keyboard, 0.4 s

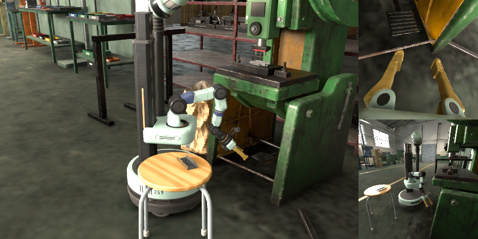R 343 806 1642, 72 68 10, 14 0 -99, 66. Camera 1046, 0 35 94, 100 0 0

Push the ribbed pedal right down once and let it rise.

> d38 f9 w24 e1 l1 x38
